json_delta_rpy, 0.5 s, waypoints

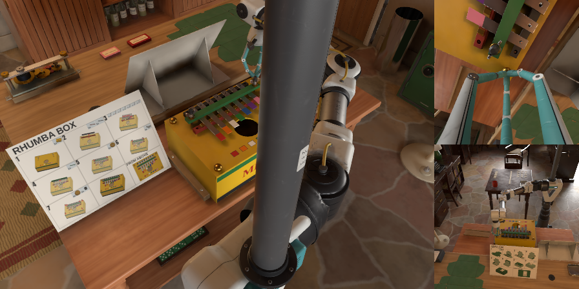R 592 -625 940, -1 1 -100, 99 -14 -1, 0, tips 0 -5 200, 5 3 200, -5 3 200. Base. Camera -106 196 1759, 49 -44 -76, -66 -75 0

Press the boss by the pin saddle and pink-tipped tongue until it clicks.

{"arm": {"position": {"x": -0.3, "y": 0.2, "z": -19.5}, "rotation": {"roll": -0.5, "pitch": -0.6, "yaw": 0.0}, "thumb": {"thumb_x": 0.0, "thumb_y": 10.3, "thumb_z": -3.6}, "index": {"index_x": -11.5, "index_y": -6.5, "index_z": -5.0}, "middle": {"middle_x": 11.4, "middle_y": -6.5, "middle_z": -5.0}}}
